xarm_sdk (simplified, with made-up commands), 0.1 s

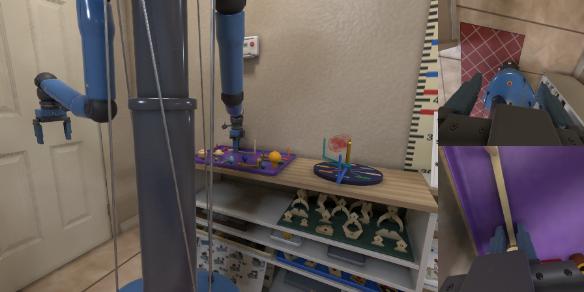R 554 -374 18, 0 0 -100, -82 58 0, 22. L 281 451 165, 2 3 -100, 76 -65 0, 94. Base. Camera -783 -60 339, 97 -15 -21, -16 -99 -1
right.set_servo_cartesian([553.8, -373.5, 17.6, -179.9, 0.0, -125.3])
right.set_gripper_position(198)
left.set_servo_cartesian([281.0, 451.1, 164.8, -180.0, -1.9, 49.8])
left.set_gripper_position(850)
base.move(0.0, 0.0, 0.0)

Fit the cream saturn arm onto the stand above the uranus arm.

right.set_servo_cartesian([553.7, -373.5, 17.7, -179.8, 0.0, -125.3])
right.set_gripper_position(0)
left.set_servo_cartesian([280.9, 451.1, 164.9, -179.9, -1.9, 49.8])
base.move(-0.1, 0.0, 0.0)
